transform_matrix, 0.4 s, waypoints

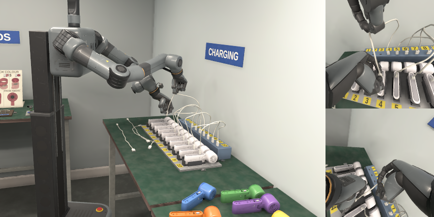R 609 74 270, -9 2 -100, 50 87 -3, 0, tips 17 39 108, 24 50 109, 6 45 63, -14 43 56. L 562 54 154, 21 -30 -93, -61 -78 12, 0, tips 17 -34 108, 24 -53 110, 6 -44 75, -13 -40 67. Base. Camera 601 -1619 627, -4 97 -25, 100 5 5
right matrix: -0.863 0.497 -0.087 0.609 0.498 0.867 0.019 0.074 0.085 -0.027 -0.996 0.270; gripper: 0.000; thumb: 0.017 0.039 0.108; index: 0.024 0.050 0.109; middle: 0.006 0.045 0.063; ring: -0.014 0.043 0.056
left matrix: 0.767 -0.609 0.205 0.562 -0.544 -0.785 -0.297 0.054 0.342 0.116 -0.933 0.154; gripper: 0.000; thumb: 0.017 -0.034 0.108; index: 0.024 -0.053 0.110; middle: 0.006 -0.044 0.075; ring: -0.013 -0.040 0.067
base: 0.000 0.000 0.000

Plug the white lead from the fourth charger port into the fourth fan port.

right matrix: -0.863 0.497 -0.087 0.610 0.498 0.867 0.019 0.075 0.084 -0.027 -0.996 0.270; thumb: 0.019 0.046 0.103; index: 0.024 0.045 0.103; middle: 0.006 0.044 0.067; ring: -0.014 0.042 0.060
left thumb: 0.019 -0.047 0.101; index: 0.023 -0.040 0.100; middle: 0.006 -0.044 0.072; ring: -0.013 -0.040 0.064
